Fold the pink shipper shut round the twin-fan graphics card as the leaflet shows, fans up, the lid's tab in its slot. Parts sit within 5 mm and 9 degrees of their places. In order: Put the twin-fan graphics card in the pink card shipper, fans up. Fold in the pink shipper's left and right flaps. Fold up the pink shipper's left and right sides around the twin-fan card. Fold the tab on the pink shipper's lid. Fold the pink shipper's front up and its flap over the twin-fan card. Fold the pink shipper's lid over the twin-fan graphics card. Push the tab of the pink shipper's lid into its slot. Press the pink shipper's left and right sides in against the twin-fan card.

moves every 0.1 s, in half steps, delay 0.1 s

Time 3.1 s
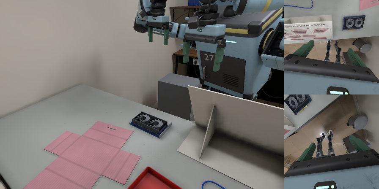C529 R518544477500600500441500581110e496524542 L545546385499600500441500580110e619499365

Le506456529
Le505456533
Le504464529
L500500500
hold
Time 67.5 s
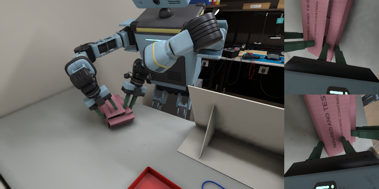C529 R457611414538590519580457541060e416556477 L475612423461590480580544541023e548521396

hold
hold
hold
hold
R496504498
R495504497
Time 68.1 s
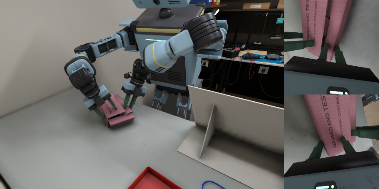C529 R456611413538590520580457541060e417556477 L475612423461590480580544541023e548521396

hold
R496504498
hold
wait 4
R499506499
R499510499
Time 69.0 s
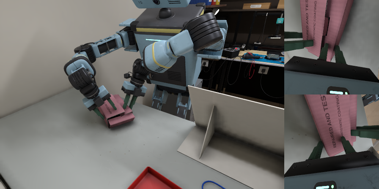C529 R456611413538590520580457541060e417556477 L475612423461590480580544541023e548521396

R497512500
R497512500
R497512500
R497512500
R496510498
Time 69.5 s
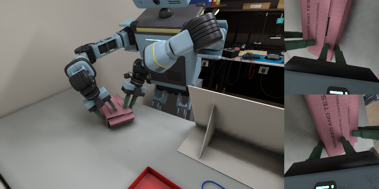C529 R456613413539590520580457541060e417557477 L475612423461590480580544541023e548521396

R496510498
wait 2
R496504498
R495498497
R492492497
R492490497
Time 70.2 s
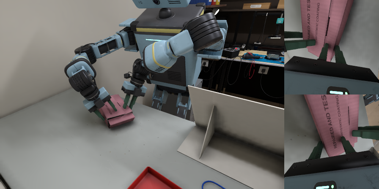C529 R456613413539590520580456541060e417557477 L475612423461590480580544541022e548521396

R496492498
hold
hold
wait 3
R500502497
hold
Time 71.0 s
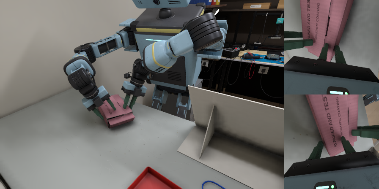C529 R455611413538590519580457541060e417556477 L475612423461590480580544541022e548521396

hold
hold
R493478504502500496494 L504488502501502499514
R487456509503500492470 L508474500502502496477
R481458527499500501500 L508472491505500493500
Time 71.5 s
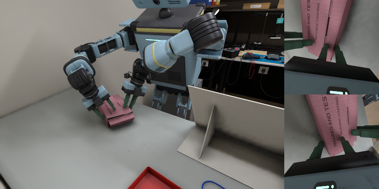C529 R455610413539590520580456541054e417556477 L475611423462590481580543541031e549520396

R480478550494500514500 L505482479508500488500
R479490564492500518500e453478561 L500490467509500486500
R479496567490500519470 L498496462511500485500
R479500567490500519500 L497500460511502485500
R482502567491500516500 L497500460511502485500e502510496
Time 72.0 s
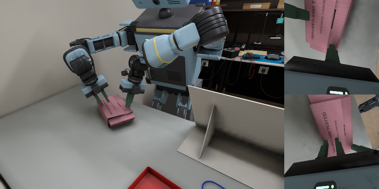C529 R449604426529595514584468543016e406550490 L476606416471595487584531544000e553517395

R485504570491500514500 L497500457509500484500
R486506569492500512500 L495500459509500484500
R486508569492500512500 L497500460511500485500
R486508569492500512500 L497500460511500485500
R486506569492500512500 L498502462509500486500
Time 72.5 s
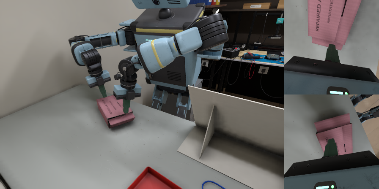C529 R445605445515599505588485545000e398549509 L475606405486599497588514545000e552522393

R485508567491500514500 L498506464509502486500
R487520560492500512500 L499520472508502491500
R490534552494500508500 L500536479504500496500e490526501
R492552534496500504500 L501548486e490526501
R495560515 L502546490500500500500e494526500
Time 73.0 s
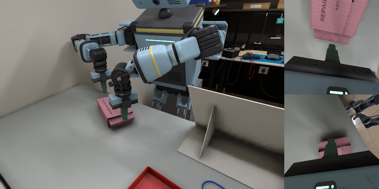C529 R441609462503600497589499546000e395549527 L475610396496600505589502545000e549530393

R497542505 L502532496
L500510497501500501500
R500502500 L500500500
hold
R500500500
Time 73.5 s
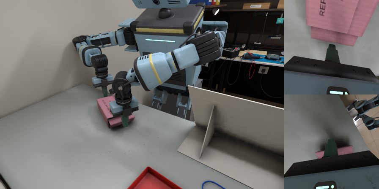C529 R440618464503600496589500546000e396552529 L475617395495600506589502545000e549534393

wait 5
R500498500
hold
hold
hold
R509502486492500497500 L494498514506498500500
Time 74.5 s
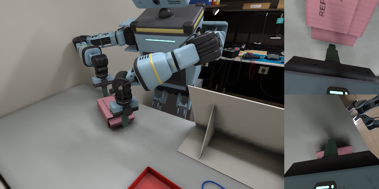C529 R440617464503600496589500546000e396552529 L475617395495600506589502545000e549533393

R517502474485500492500 L486496529511498501500
R517496471484500491500 L484494533514500504500
R516490470484500491500 L483490532515500508500
R514488471485500492500 L486490529515500508500
R513490475488500495500 L489490523514500506500
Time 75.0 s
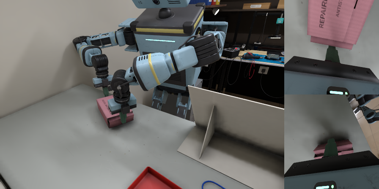C529 R444617458509598484589499546000e396553530 L472615401492599515589500546000e548536393

R508492482490500495500 L492494518510500505500
R508496488495500497500 L492498512505500503500
R503498495
hold
L498498504
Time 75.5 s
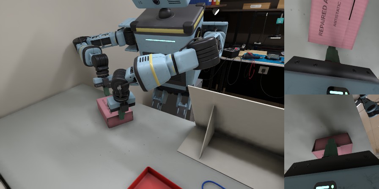C529 R446615454512597478589499545000e396554530 L470614405489597522589500546000e549538393

hold
R500498497497500500500
hold
hold
R498498504503500500500 L502498496497500500500e499490501
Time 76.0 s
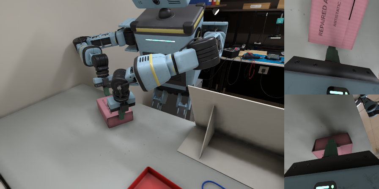C529 R446615454512597477589500545000e396554530 L470614405489597522589500546000e549537393

R495494510508500503500 L505494490495500497500e496482504
R490484519514500506500 L511484479488500492500
R486470526516500509540 L513470472481500490540
R486448526519500510500e498466483 L514446474479500489500
R489426523521500511500 L513426478479500489500
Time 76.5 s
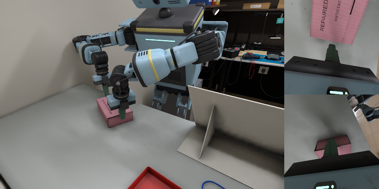C529 R444611458508599486589500546006e396551529 L472610401493599514589500546000e548532394

R492412515519500510500 L508412485482500492500e498436515
R497410508514500506500 L505412490486500494500e499440517
R498442504508500503500 L502444496e499464511
hold
hold
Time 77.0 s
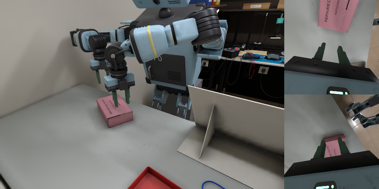C529 R442591462500600499589500546040e395541524 L473590398500600500589500546040e548517397

hold
hold
hold
hold
R500500500
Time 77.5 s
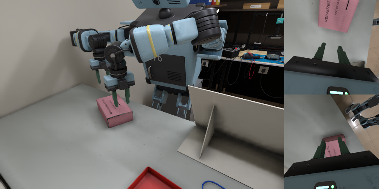C529 R442591462501600500589500546040e395541523 L473590398500600500589500546040e548517397

hold
hold
hold
hold
hold
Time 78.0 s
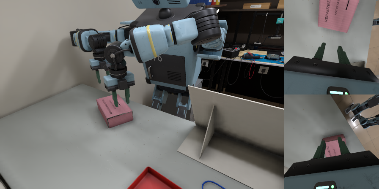C529 R442591462501600500589500546040e395541523 L473590398500600500589500546040e548517397

hold
hold
hold
hold
hold
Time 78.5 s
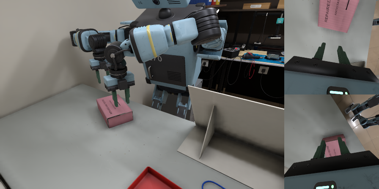C529 R442591462501600500589500546040e395541523 L473590398500600500589500546040e548517397

done
